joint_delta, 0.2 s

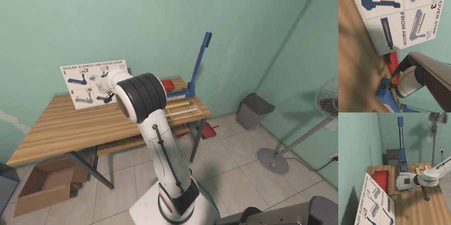R joints 2 19 94 -84 67 24, 668 -232 82, -26 -66 -70, 91 -42 5, 11, tips 22 42 176, 23 83 178, 9 64 89, -14 61 79, -31 59 72. Torso joints 344. Base. Camera 3 100 565, 53 -49 -68, -68 -73 0

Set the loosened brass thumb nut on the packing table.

R497526519476489556489t501517495i503483494m500499500r500500500l501500501 B500500500
